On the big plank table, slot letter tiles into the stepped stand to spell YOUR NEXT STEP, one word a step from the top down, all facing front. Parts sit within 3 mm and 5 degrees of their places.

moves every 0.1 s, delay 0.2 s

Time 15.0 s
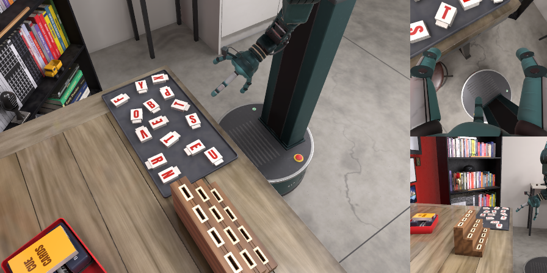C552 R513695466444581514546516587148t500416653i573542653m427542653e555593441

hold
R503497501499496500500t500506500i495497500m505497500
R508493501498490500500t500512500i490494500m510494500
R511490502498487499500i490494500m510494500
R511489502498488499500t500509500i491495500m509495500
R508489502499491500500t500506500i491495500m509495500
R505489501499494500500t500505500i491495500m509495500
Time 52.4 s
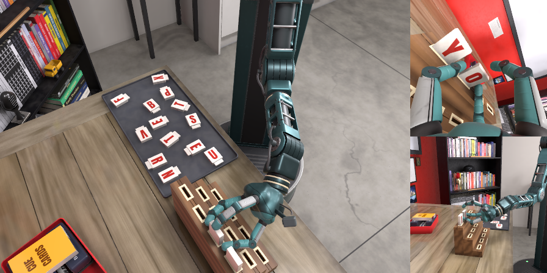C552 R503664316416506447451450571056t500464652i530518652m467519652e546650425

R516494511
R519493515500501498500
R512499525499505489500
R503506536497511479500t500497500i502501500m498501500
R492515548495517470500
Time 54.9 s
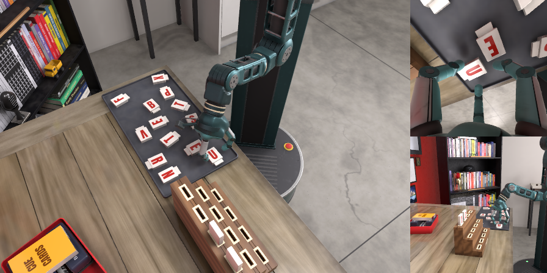C552 R500700396500600500544500590062t500460652i534520652m466520652e551656461

R514499514510500495500
R509500509507500497500
R504503504
R502507502
R502507502
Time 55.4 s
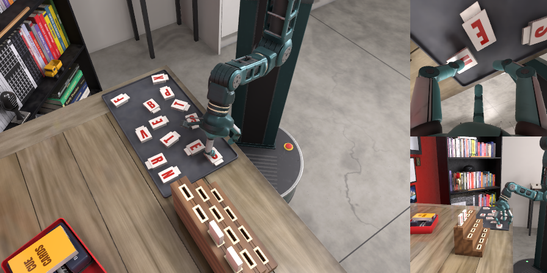C552 R505700402506599512543487589062t500460652i534520652m466520652e550656460

R505504504
R507504505
R507503505t500499501
R505498503
R501493501t500498501
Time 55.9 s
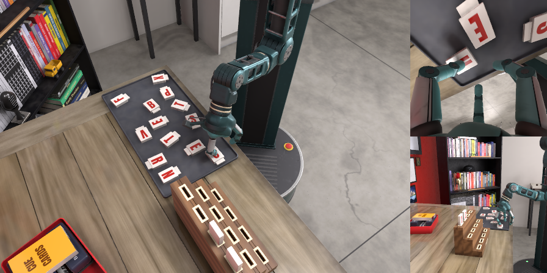C552 R507701403505599511543488589061t500462652i534520652m466520652e551656462

R491494492495500502500
R483498484490500504500
R485501485491500504500
R490501491494500503500t500501500
R496501496
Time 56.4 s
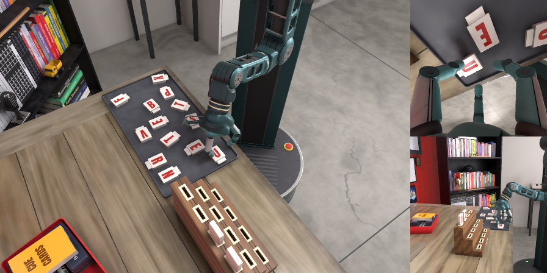C552 R503700398502600502544497590063t500460653i534520652m466520652e551656462

R499501499
hold
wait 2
R500503501
R500507502499501501500
R500511502
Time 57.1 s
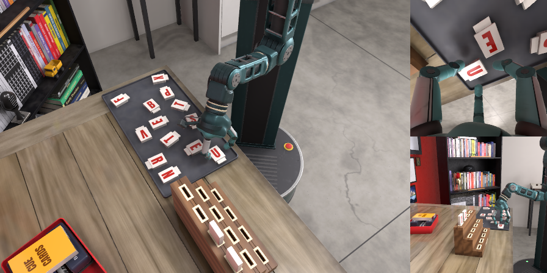C552 R502700397500600500544500590062t500461653i534520652m466520652e552656462

R501513501
R500511500
R500508499
R500504500
R500503500
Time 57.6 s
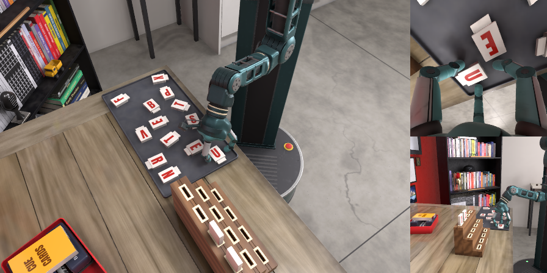C552 R502705398500600499544501590062t500461653i534520652m466520652e553656463

Rt500506500i496498501m504498501
Rt500512500i491495501m509495501
Rt500513500i490494501m510494501
Rt500512500i489494500m511494500
Rt500501500m505497500
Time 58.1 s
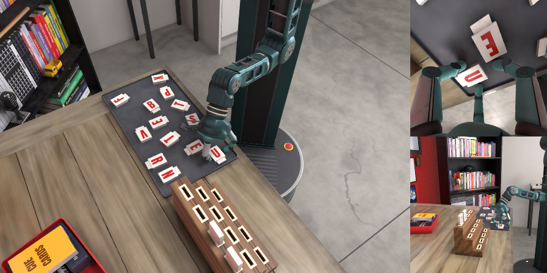C552 R502705398500600499544501590056t500466653i533519653m467519653e553656463

Rt500510495i490494495m515491494
Rt500520490i479488487m527484486
Rt500528485i472484480m535480479
R499499500i478487485
R500493500i480489487
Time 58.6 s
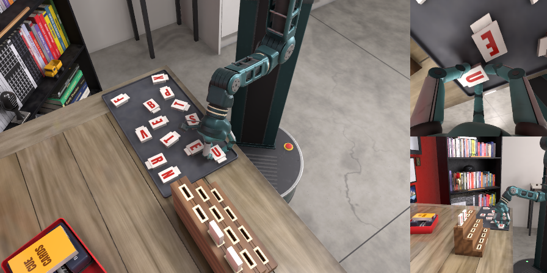C552 R502705398500600499544501590035t500473652i516509648m473516652e553656463

R500485500i481489489
R500478500m534480480
R500479500
R500488500
hold
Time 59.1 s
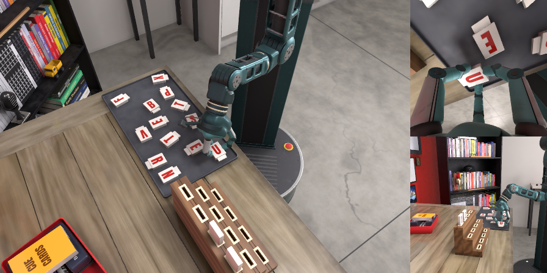C552 R502699398499600499544501590034t500474652i515509648m473516652e552656463

hold
R491493491504494508500m533479479
R481485481507487517500m533479479
R473479467508479524500i481490489m533479480
R470478459508475528500m533479480
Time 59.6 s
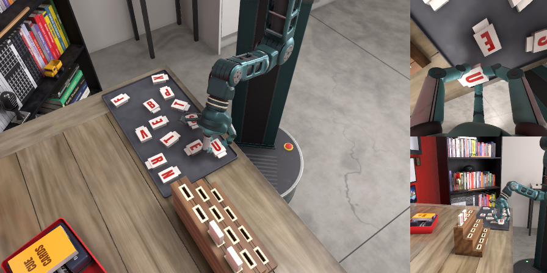C552 R500696397496600501542501591034t500474652i515509648m473516652e551656461

R473472458510473533500m533479479
R482467464512473537500m533479479
R496458470512473538500m533478479
R507451472511473538500i482490489m533478479
R515449468508472535500m533478479
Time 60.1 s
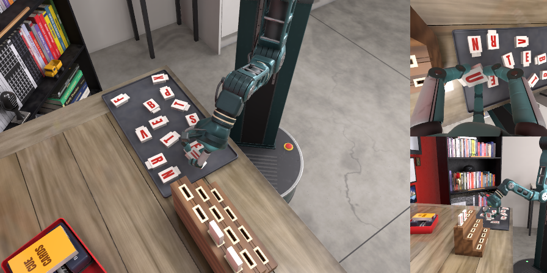C552 R486683379445583506501494600034t500474652i516509648m473516652e544656450

R518454461506472532500m533478479
R517464451504473529500m533478479
R514474443503474527500m533478479
R510482439502476525500m533478479
R507489440501478524500i482490490m533478479
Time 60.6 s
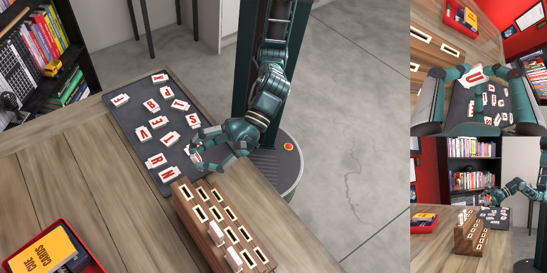C552 R491659359410538478465470589034t500474652i516509648m473516652e546656448

R504498450500483521500t499527486i482490490m533477479
R502506463499488516500t499527486i482490490m533477479
R501515480499493509500t499527486i482490490m533477479
R500520493t499527486i482490490m533477479
R499516500t499527486i482491490m533477479
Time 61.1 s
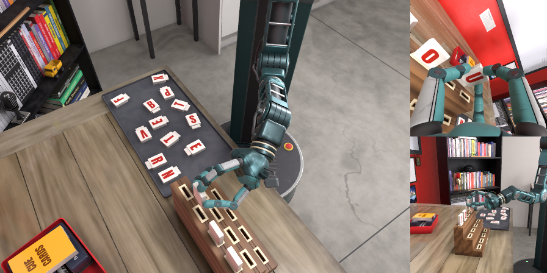C552 R495653332414503449454451574034t500474652i516509648m473516652e545654439

Rt499527486i482491490m533477479
Rt499527486i482491490m533477479
R500500500t499527486i482491490m533477479
R500500500501500500500t499527486i482491490m533476478
R500501500502500499500t499527486i483491490m533476478
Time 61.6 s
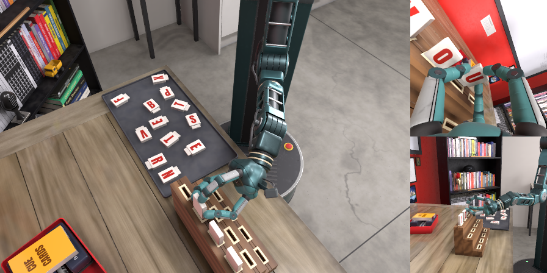C552 R494659330415501447453450573034t500474652i516509648m473516652e545654438

R500502500504500497500i483491490m533476478
R499503501504500497500i483491490m533476478
R499504501503500498500i483491490m533476478
R500506500t499527486i483491491m533476479
R500507500t499527486i483491491m533476478
